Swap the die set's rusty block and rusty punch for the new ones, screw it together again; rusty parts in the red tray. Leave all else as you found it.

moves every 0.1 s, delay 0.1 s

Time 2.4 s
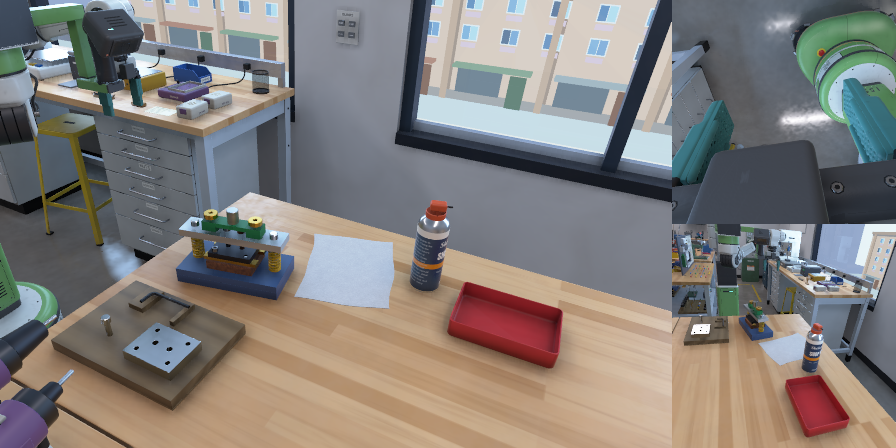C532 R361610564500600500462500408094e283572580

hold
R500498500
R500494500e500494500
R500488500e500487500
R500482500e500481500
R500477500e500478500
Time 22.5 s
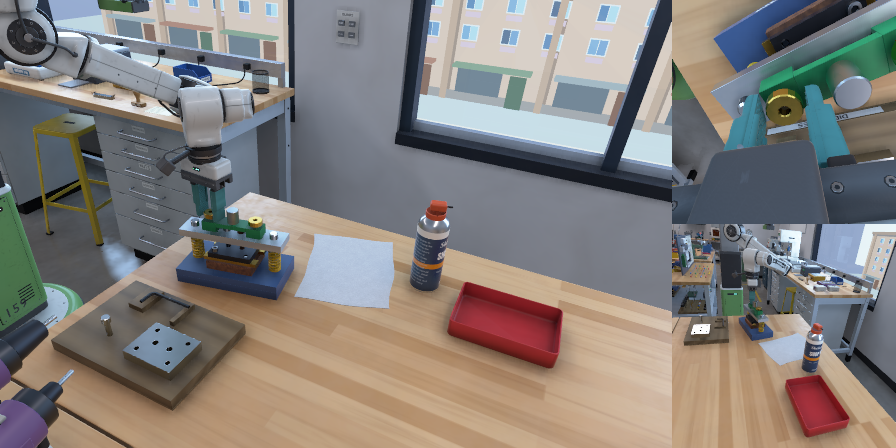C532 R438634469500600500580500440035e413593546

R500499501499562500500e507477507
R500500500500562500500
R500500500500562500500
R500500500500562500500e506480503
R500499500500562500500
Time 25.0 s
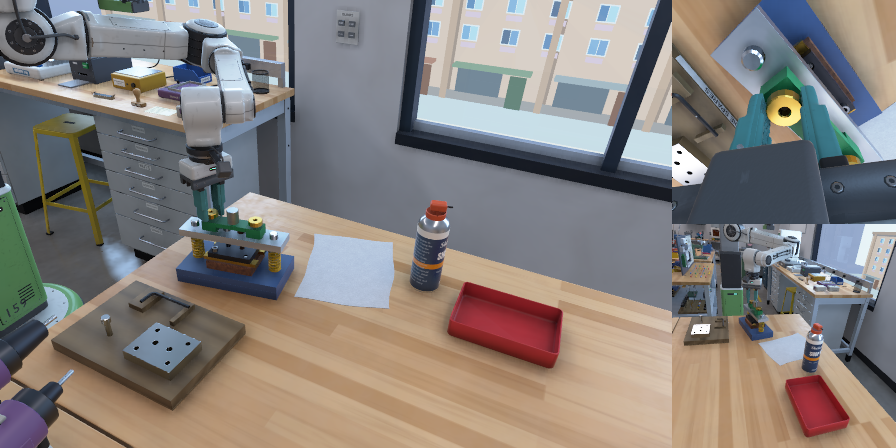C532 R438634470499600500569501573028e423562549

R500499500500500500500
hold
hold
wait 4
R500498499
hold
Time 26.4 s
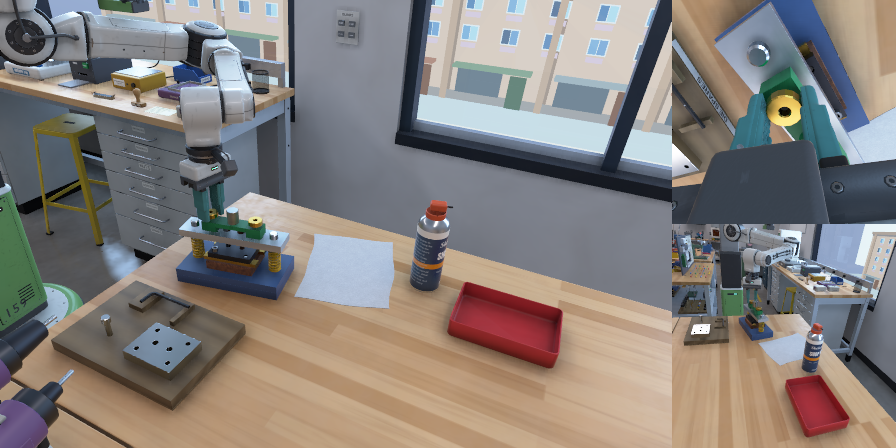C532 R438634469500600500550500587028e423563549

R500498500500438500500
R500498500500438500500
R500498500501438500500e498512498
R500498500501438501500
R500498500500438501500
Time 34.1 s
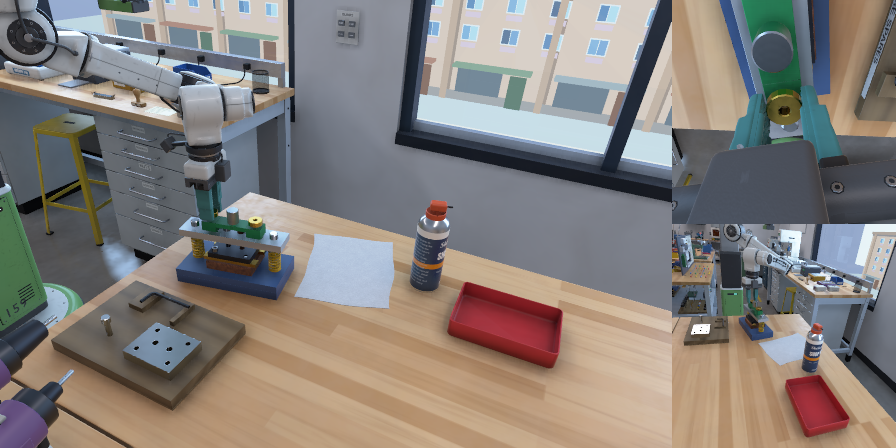C532 R438633469500600500490500400029e414592546

R499499500500438500500
R499499500500438501500e491523488
R499499499500438501500
R499500499500438500500e494515491
R499500499500442500510e497506496
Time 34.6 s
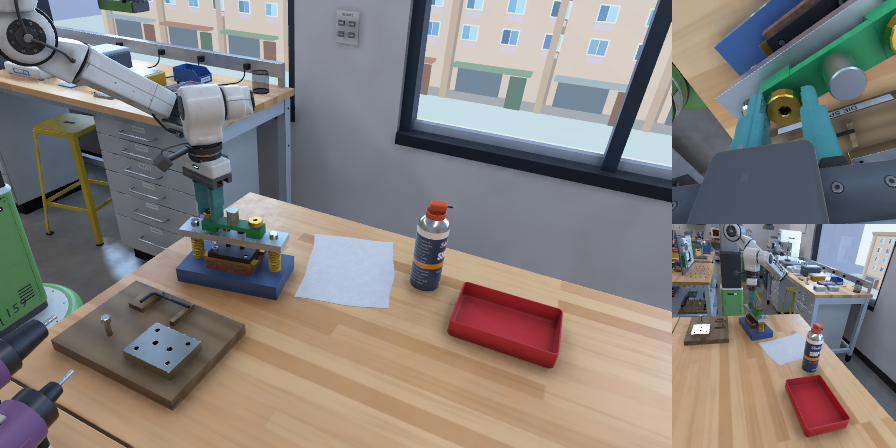C532 R438633469500600500585500448029e409604541

R500500500500462500507
hold
hold
R500499500500504500500e504492504
R500499499500523500500e515467517
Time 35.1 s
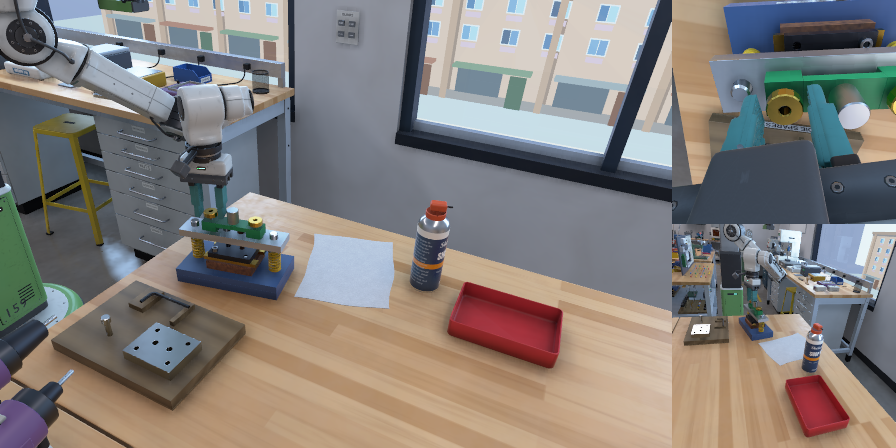C532 R438633469500600500599500490038e408606540

R500499499500545500500e525439527
R500499501500556500500e525433524
R499500501500558500500e516452514
R499500501499558501500
R500499500499558501500e505481504
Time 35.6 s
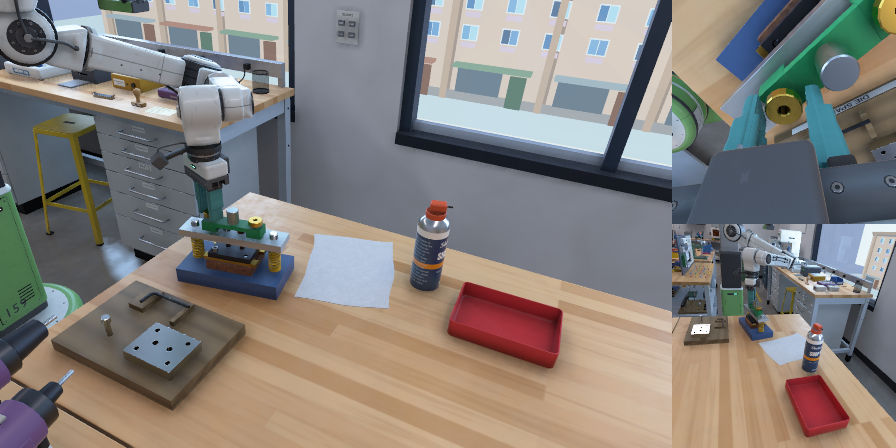C532 R438633469501600500559500419036e417582549

R500499500500558500500
R500500500500558500500
R500500500499558500500e504484501
R500499500499558500500
R499499500500558499500e502491501
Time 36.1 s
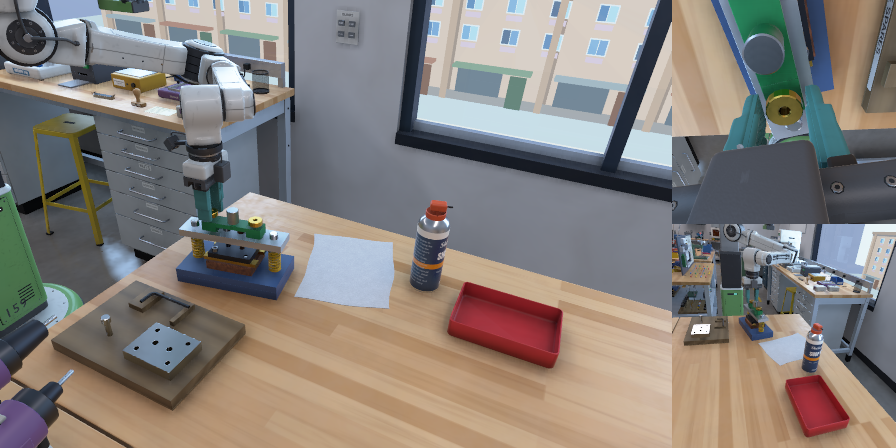C532 R438633469500600500460500408036e420573550

R499500500500558500500
R500500500500558500500
R500500500500558500500
R500499500500558499500e503487501
R500499500499558500500
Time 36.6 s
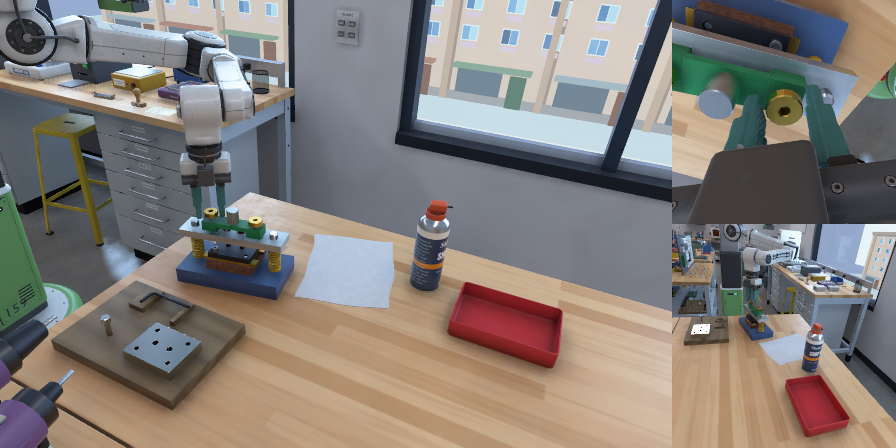C532 R438633469500600500401500489036e421568550

R500499500499558500500e503486499
R500500500500558500500
R500500500500558499500e500500500
R500500500499558500500
R499499500500558500500
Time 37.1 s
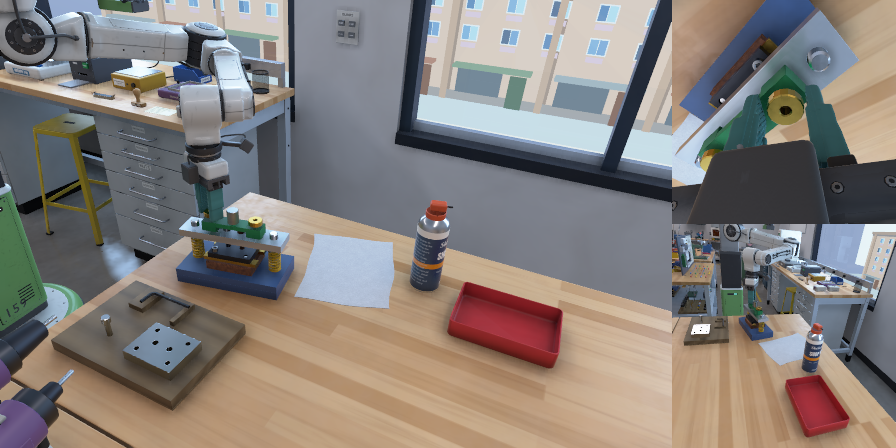C532 R438633469500600500441500581036e422564549

R500499500500558499487e501497499
R499500499499558500500e498508501
R500500500499554500500
R500500501500535500500
hold
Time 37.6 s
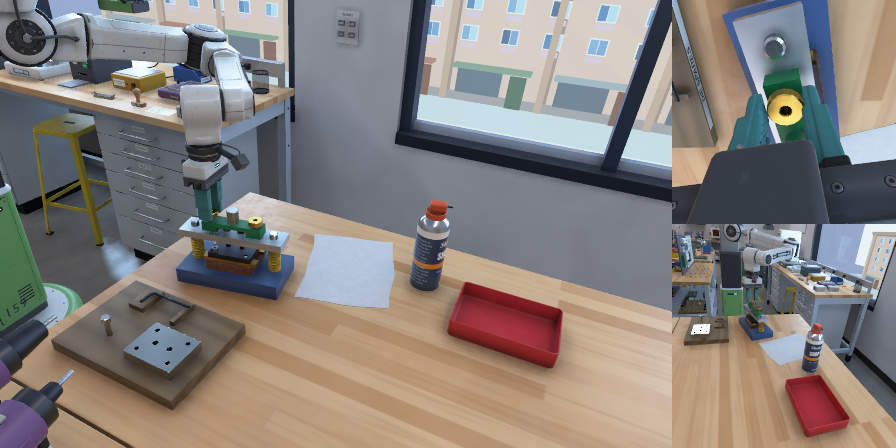C532 R438633469500600500535501594029e422565550

hold
R500499500500500500500
R500499500500500500494
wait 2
R500499500501477500500
R500499500501454500500
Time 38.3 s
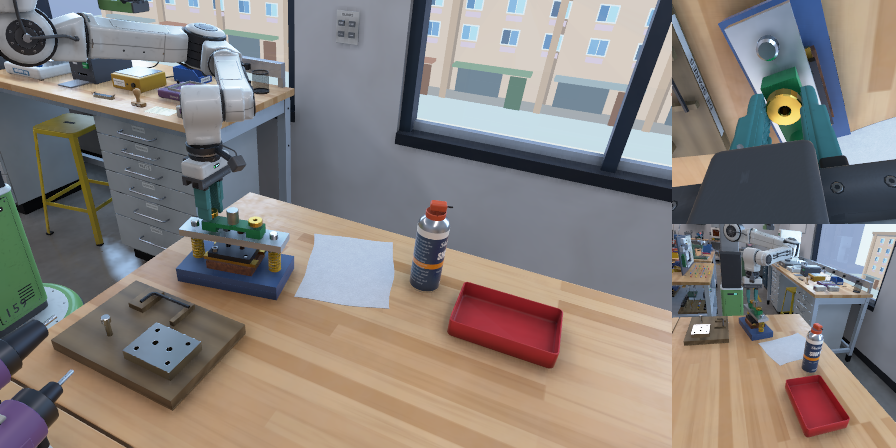C532 R438633469500600499540501592028e422564550

R500499500501443500500
R500499500500442500500
R500499500501442500500e497512500
R500499500501442500500
R500499500501442501500
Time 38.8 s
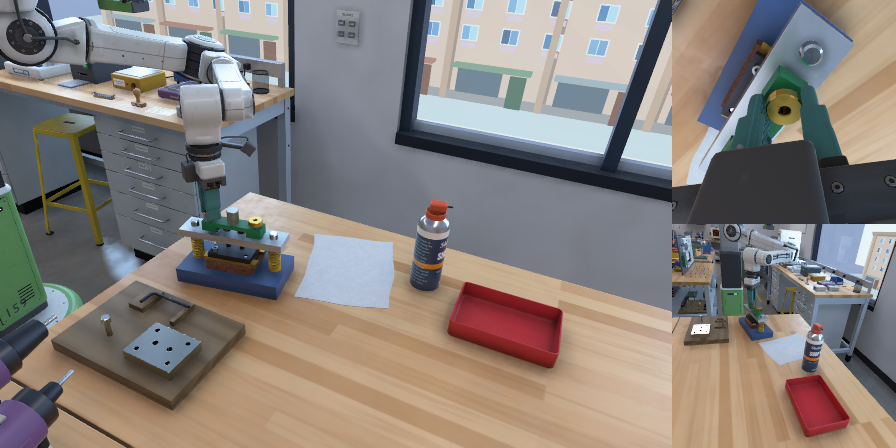C532 R438633469500600499441500580028e420571550

R500499500500441501500e497513498
R500499500501441501500
R500499500501442501500
R500499500500442501500
R500499500500442500500
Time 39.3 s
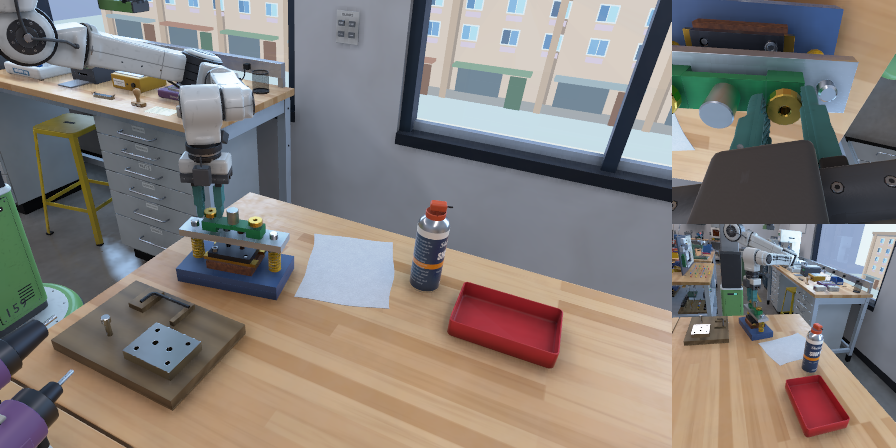C532 R438633469500600500401500488028e418579549

R500499499500442501500e495516496
R499499499500442501500
R500499500500442500500e498505500
R500499500500442500500e500502500
R500499500500442501500e502496501
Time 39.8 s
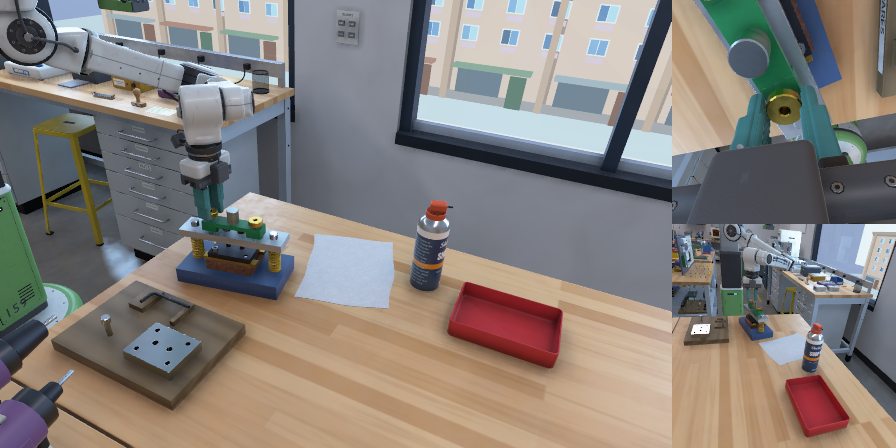C532 R438633469500600500460500408028e416586548

R500499500500442501500e500500500
R500499500500441500500e500499500
R500499500500441500500e499501500
R500499500500442500500e501498500
R500499500500442500500e500499501
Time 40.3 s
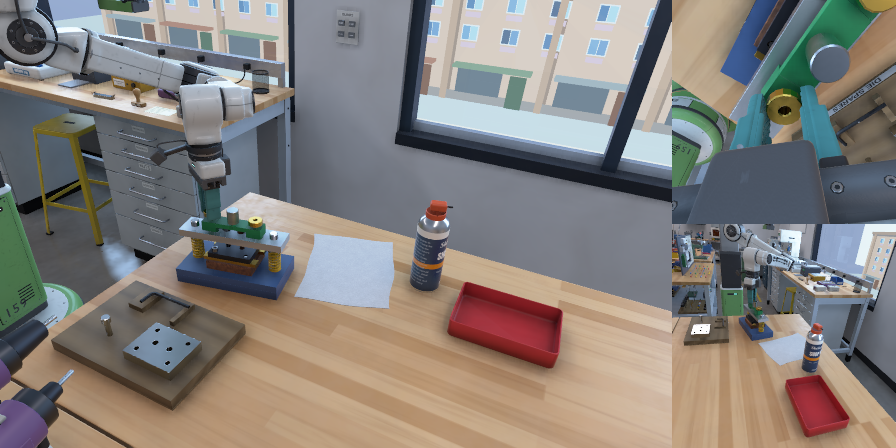C532 R438633469500600500560500420028e416586548

R500498500500442500500
R500497500500446501500e496513495
R499496500500465501500
R499498500501486500500
hold
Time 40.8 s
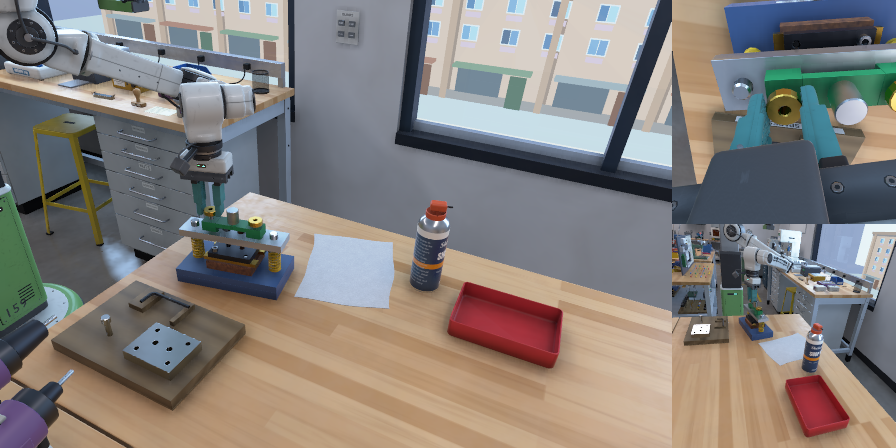C532 R438632469500600500600500490028e415589547

R500500500500500500500
R500500500
R500496500500507500500e505487503
R500490500500518500500e510473506
R500486502500531500500e509471507
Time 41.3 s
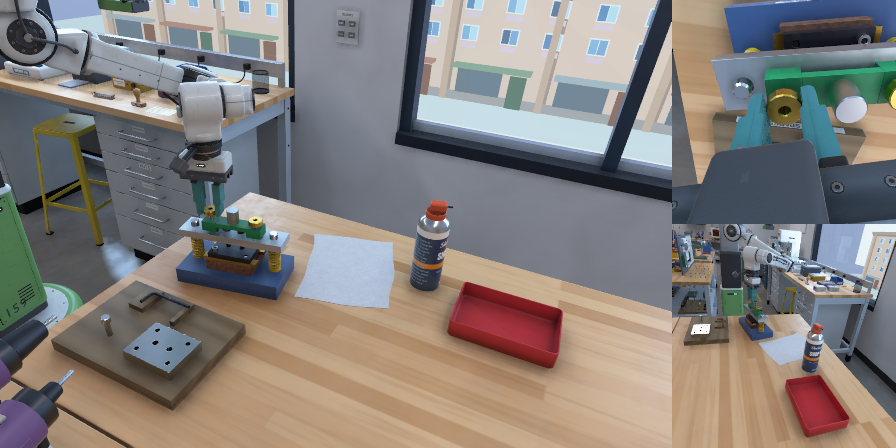C532 R438631469500600500599500484028e415588547

R501486507499543500500e503476510
R502491514499551500500e497480514
R503498520500554500500e492483519
R504505523500554500500e488487521
R505510525500554500500e486489521
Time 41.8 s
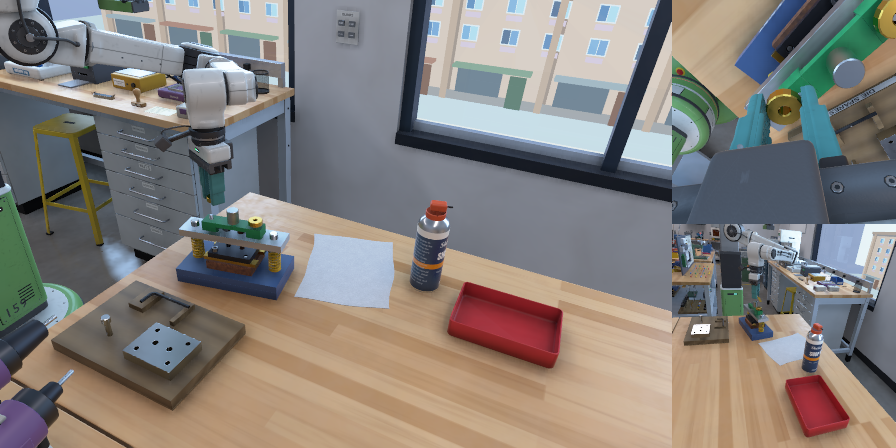C532 R439627476500600500555500416028e416575554

R504518525500554500500e485494519
R504529524500554500500e485499516
R504538524500555500500e485503514
R505543525500555499500e485504513
R504545525499553499500e484511510
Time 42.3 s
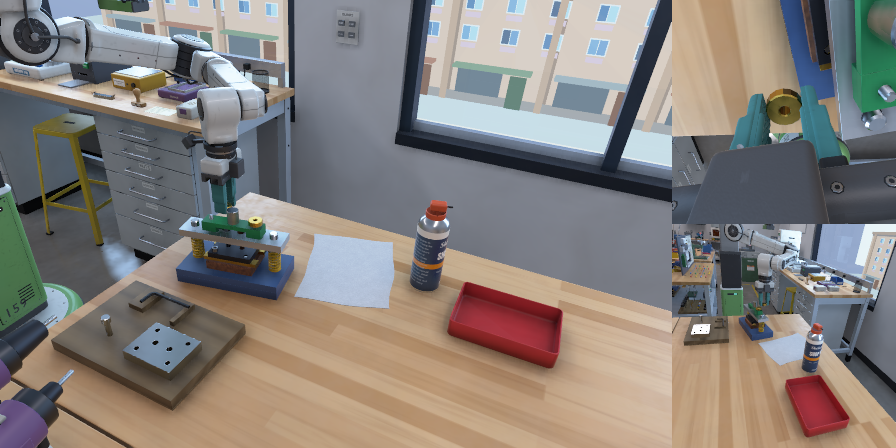C532 R442642489499600500461500408028e409573563

R504548523500551500500e486515507
R503545518500542500500e491513503
R502536512500528499500
R501522507500515499500
R500509502
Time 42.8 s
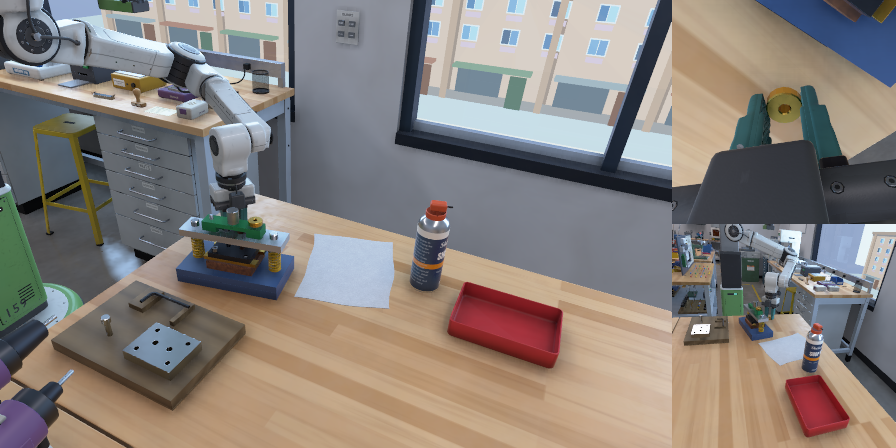C532 R444664498500600500410500456028e403579566

hold
R500499500500500500500
hold
R500499500500502500500
R500499500500510500500
R500498500501520500500
